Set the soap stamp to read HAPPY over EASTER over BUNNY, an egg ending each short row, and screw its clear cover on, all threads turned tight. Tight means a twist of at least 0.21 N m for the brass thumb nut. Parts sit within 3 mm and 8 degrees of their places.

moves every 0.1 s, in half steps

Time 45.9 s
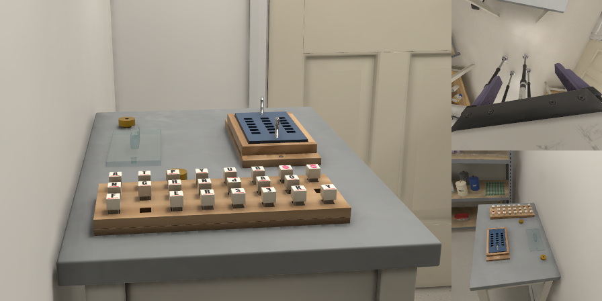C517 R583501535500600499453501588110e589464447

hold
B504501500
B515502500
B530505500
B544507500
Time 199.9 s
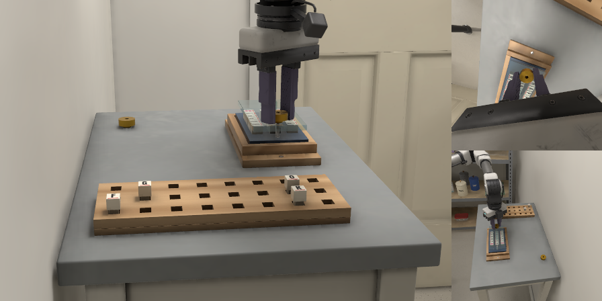C517 R515561489500600500418500443027e548494405

R502500500500616502500
R502500500498616502500
R502500500498616500500e496516502
R500500500498616500500
R500500500500618500500
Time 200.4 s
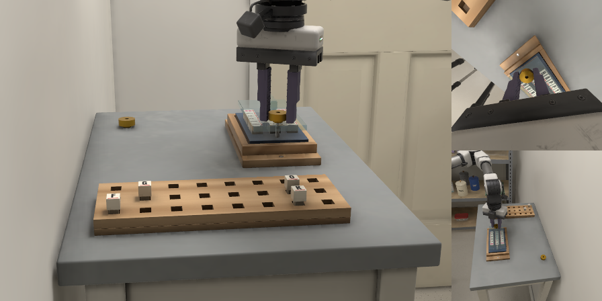C517 R515561489500600500408500540026e548498405

R500500500500618500500
R500500500500616502500
R500500500500616502500
R500500500500616500500e500514498
R500500500500618500500
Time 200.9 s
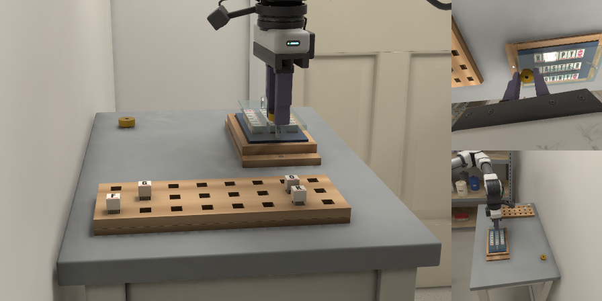C517 R515561489500600500487500599026e548500405

R500500500500618500500
R500500500500616502500
R500500500500616502500
R500500500500610502510
R500500500498574500507
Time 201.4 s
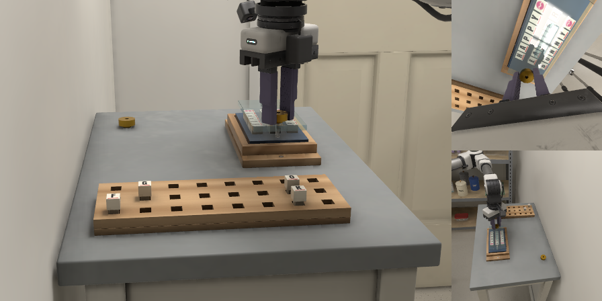C517 R515561489500600500577500563026e548502405

R500500500498532500500
hold
hold
hold
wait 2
R500500500502456500500e502502498
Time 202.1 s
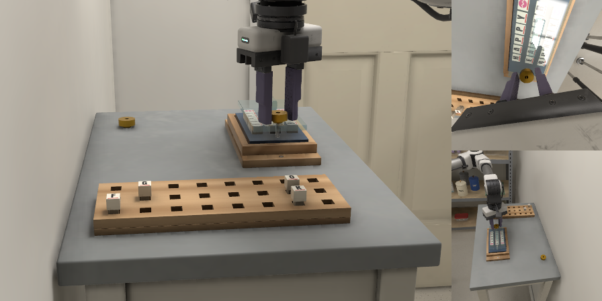C517 R515561489500600500586500552033e548502405

R500500500502410500500
R500500500500384500500
R500500500500384500500
R500500500500384500500e500496500
R500500500502384498500
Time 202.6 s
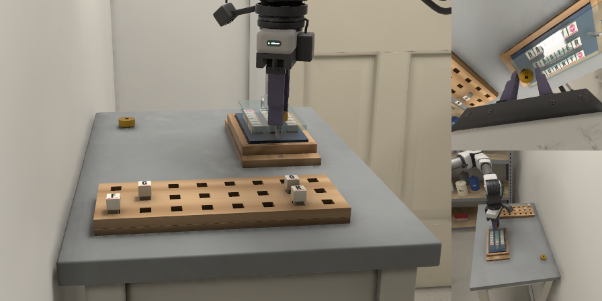C517 R515562489500600500512500599033e548501405

R500500500502382498500
R500500500500382500500
R500498500500384500500
R500498500500384500500
R500500500502382498500
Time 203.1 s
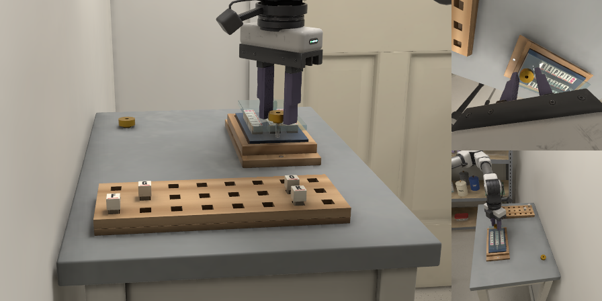C517 R515561489500600500421500561033e548498405

R500500500502382498500
R500500500500384500500e500494500
R500500500500384500500
R502502500500384500500
R500500500500384500500
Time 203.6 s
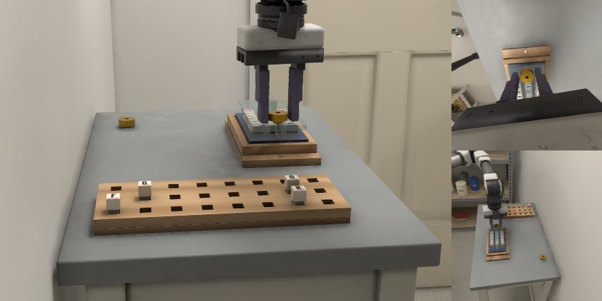C517 R515561489500600500407500464033e548496405

R500500500500384500500
R500500500502382500500
R500500500502382500500
R500500500502384498500
R500500500500384498500
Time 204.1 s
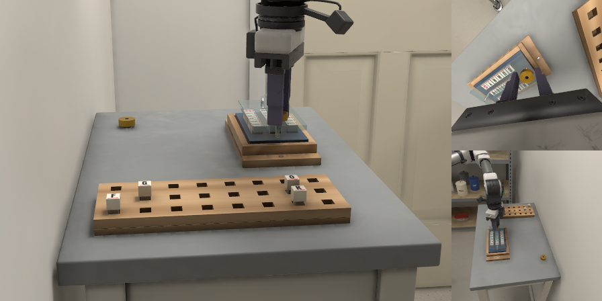C517 R515561489500600500483500402033e549492406

R500500500500384500500
R500498500500384500500
R500498500500384500500
R500500500500382500500
R500500500500382500466
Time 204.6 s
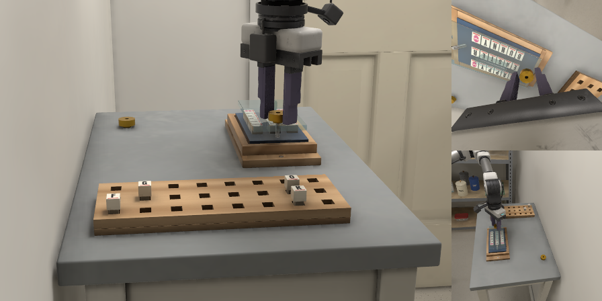C517 R515561489500600500575500434033e549486407

R500500500502384500500
R500500500502392500500e502486504
R500500500500428498500
R500500500500478498500
R502500500500540500500
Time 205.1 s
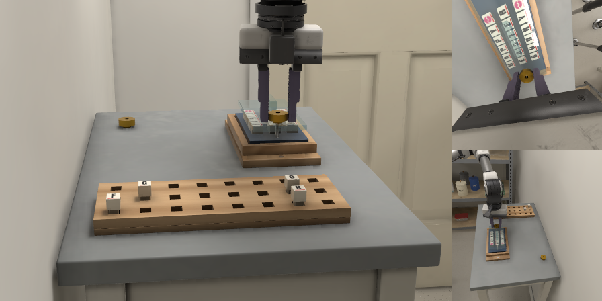C517 R515561489500600500600500500027e549483408

R502500500500588500500
R500500500500612500500
R500500500500618500500
R502500500500618502500e498526496
R502500500500616502500
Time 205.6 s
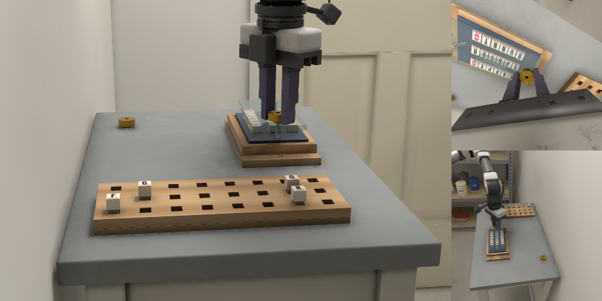C517 R515561489500600500562500422027e549488406

R502500500500616500500
R502500500500616500500
R502500500500618500500
R502500500500618502500
R502500500500616502500e498524498
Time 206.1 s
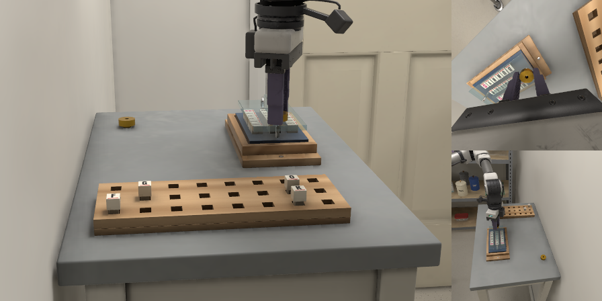C517 R515561489500600500465500406027e549492406

R502500500500616500500
R502500500498616500500
R502500500498616500500
R502500500500618502500
R500500500500618500500
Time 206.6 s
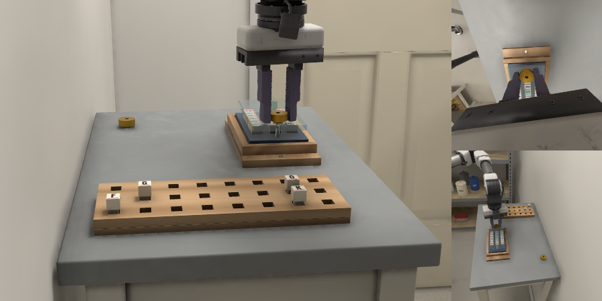C517 R515561489500600500402500481027e548496405

R500500500498616500500
R500502500498616500500
R502500500500616502500e500516498
R502500500500618502500
R500500500500618500500
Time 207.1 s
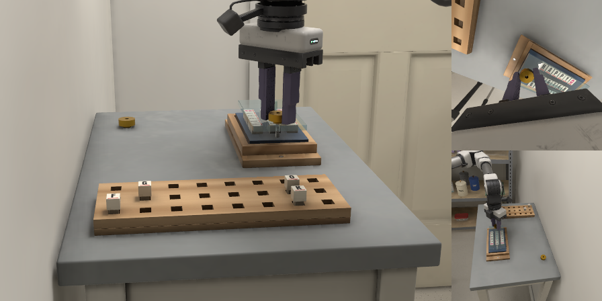C517 R515561489500600500433500574027e548499405

R500500500500616500500
R500500500500616500500
R502500500500616502500
R502500500500616502500e500514500
R502500500500618500500
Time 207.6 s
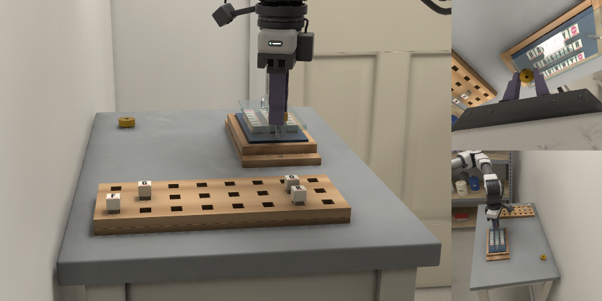C517 R515562489500600500528500596027e548501405

R502500500500618500500
R502500500500610500510
R502500500500572500507
R502500500500532500500
R500500500
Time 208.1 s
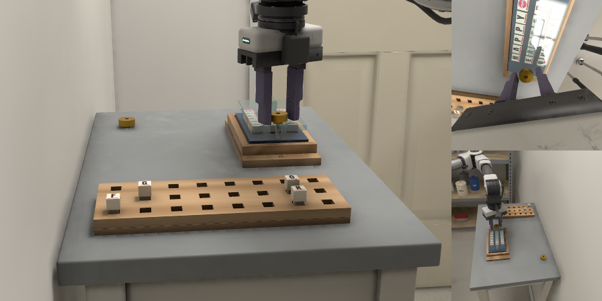C517 R515562489500600500586500551037e548503405

hold
hold
hold
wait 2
R500470500
R494444504500498500508
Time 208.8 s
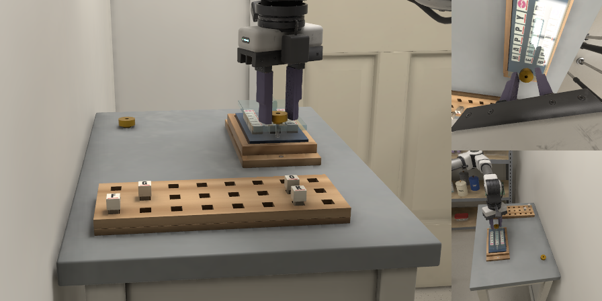C517 R515560489500600500586500551034e548502405

R457450526498478500500
R420478555500456500500
R395496572500438498500
R389502574500426500500
R389500574500416500500
